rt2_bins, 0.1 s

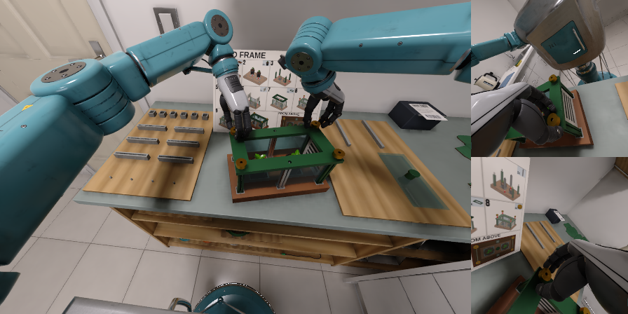R 588 -187 976, 1 0 -100, 31 -95 0, 32, tips 15 23 124, 23 70 126, 6 71 125. L 535 45 975, 0 0 -100, 78 63 -1, 32, tips 16 -24 124, 24 -70 126, 6 -71 125. Base. Head 6 49. Camera 190 8 1255, 66 7 -75, 10 -100 0

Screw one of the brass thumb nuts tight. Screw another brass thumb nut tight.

0 128 128 130 128 128 140 170 128 128 128 128 128 128 128 128 128 128 128 130 128 128 140 170 128 128 128 128 128 128 128 128 128 128 128 128 128 128
